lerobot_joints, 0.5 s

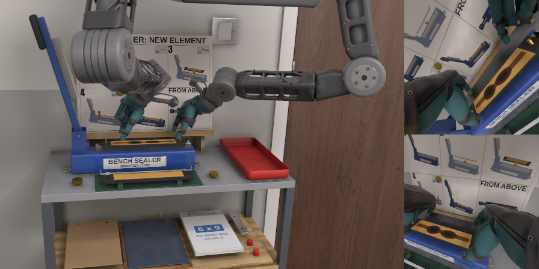R joints -13 19 -59 109 -30 -47 83, 258 86 113, 1 50 -87, 100 0 1, 36, tips 15 11 124, 15 81 125, 6 44 74, -10 40 66. L joints -44 12 -19 124 -47 -56 31, 259 245 112, 1 44 -90, -100 0 -2, 33, tips 15 -14 124, 15 -80 126, 6 -44 74, -10 -40 65. Torso joints 566. Base. Camera -1015 331 504, 93 -23 -29, -23 -97 4
{"right_j1.pos": -13.5, "right_j2.pos": 18.9, "right_j3.pos": -58.8, "right_j4.pos": 109.0, "right_j5.pos": -30.0, "right_j6.pos": -46.6, "right_j7.pos": 83.2, "right_grip.pos": 38, "right_thumb_x.pos": 15.1, "right_thumb_y.pos": 11.1, "right_thumb_z.pos": 124.4, "right_index_x.pos": 15.0, "right_index_y.pos": 81.2, "right_index_z.pos": 125.2, "right_middle_x.pos": 6.1, "right_middle_y.pos": 43.7, "right_middle_z.pos": 74.5, "right_ring_x.pos": -10.1, "right_ring_y.pos": 39.8, "right_ring_z.pos": 66.0, "left_j1.pos": -44.0, "left_j2.pos": 11.8, "left_j3.pos": -18.8, "left_j4.pos": 124.1, "left_j5.pos": -47.3, "left_j6.pos": -56.2, "left_j7.pos": 31.0, "left_grip.pos": 34, "left_thumb_x.pos": 14.9, "left_thumb_y.pos": -14.2, "left_thumb_z.pos": 124.4, "left_index_x.pos": 15.3, "left_index_y.pos": -80.0, "left_index_z.pos": 125.6, "left_middle_x.pos": 6.1, "left_middle_y.pos": -43.7, "left_middle_z.pos": 73.6, "left_ring_x.pos": -9.9, "left_ring_y.pos": -40.2, "left_ring_z.pos": 65.5, "t1.pos": 565.8, "forward.pos": 0.0, "left.pos": 0.0, "turn_left.pos": 0.0}

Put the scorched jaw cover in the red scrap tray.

{"right_j1.pos": -12.5, "right_j2.pos": 17.4, "right_j3.pos": -58.0, "right_j4.pos": 103.0, "right_j5.pos": -31.1, "right_j6.pos": -42.4, "right_j7.pos": 85.1, "right_grip.pos": 38, "right_thumb_x.pos": 15.1, "right_thumb_y.pos": 10.7, "right_thumb_z.pos": 124.4, "right_index_x.pos": 15.0, "right_index_y.pos": 81.7, "right_index_z.pos": 125.2, "right_middle_x.pos": 6.1, "right_middle_y.pos": 43.7, "right_middle_z.pos": 74.7, "right_ring_x.pos": -10.2, "right_ring_y.pos": 39.7, "right_ring_z.pos": 66.0, "left_j1.pos": -40.6, "left_j2.pos": 12.8, "left_j3.pos": -19.6, "left_j4.pos": 118.2, "left_j5.pos": -47.7, "left_j6.pos": -54.8, "left_j7.pos": 34.7, "left_grip.pos": 38, "left_thumb_x.pos": 15.0, "left_thumb_y.pos": -11.7, "left_thumb_z.pos": 124.4, "left_index_x.pos": 15.3, "left_index_y.pos": -82.4, "left_index_z.pos": 125.5, "left_middle_x.pos": 6.1, "left_middle_y.pos": -43.7, "left_middle_z.pos": 73.4, "left_ring_x.pos": -9.9, "left_ring_y.pos": -40.7, "left_ring_z.pos": 65.5, "t1.pos": 566.0, "forward.pos": 0.0, "left.pos": 0.0, "turn_left.pos": 0.0}
